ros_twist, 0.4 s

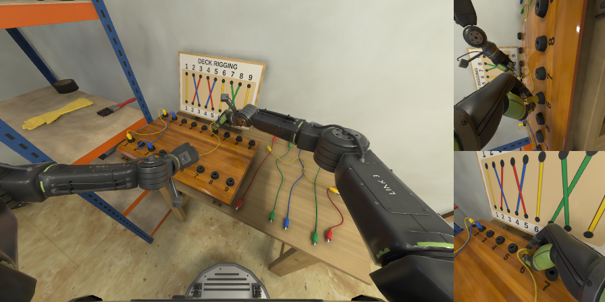R 697 53 91, 9 70 -71, 99 -16 -4, 1, tips 15 35 124, 16 57 125, 6 44 70, -10 40 62, -21 39 56. L 488 160 83, 61 39 -69, -55 83 -2, 0, tips 14 -37 123, 16 -60 125, 6 -45 63, -10 -43 56, -22 -42 51. Base. Head 0 46. Camera 103 -1 526, 70 0 -72, 0 -100 0

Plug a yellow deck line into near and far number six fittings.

right_twist: {linear: {x: -0.003, y: 0.003, z: -0.006}, angular: {x: 0.00, y: -0.02, z: -0.02}}
right_gripper: {position: 0.000}
right_thumb: {thumb_x: -0.007, thumb_y: -0.049, thumb_z: 0.032}
right_index: {index_x: -0.012, index_y: 0.044, index_z: 0.033}
right_middle: {middle_x: 0.000, middle_y: 0.001, middle_z: -0.008}
right_ring: {ring_x: 0.000, ring_y: 0.002, ring_z: -0.009}
right_little: {little_x: -0.002, little_y: 0.001, little_z: -0.007}
left_twist: {linear: {x: 0.002, y: -0.003, z: 0.007}, angular: {x: 0.00, y: 0.00, z: 0.00}}
left_gripper: {position: 0.000}
left_thumb: {thumb_x: 0.000, thumb_y: 0.000, thumb_z: 0.000}
left_index: {index_x: 0.000, index_y: 0.000, index_z: 0.000}
left_middle: {middle_x: 0.000, middle_y: 0.000, middle_z: 0.000}
left_ring: {ring_x: 0.000, ring_y: 0.000, ring_z: 0.000}
left_little: {little_x: 0.000, little_y: 0.000, little_z: 0.000}
cmd_vel: {linear: {x: 0.000, y: 0.000}, angular: {z: 0.000}}
head: {pan: 0.00, tilt: 0.00}
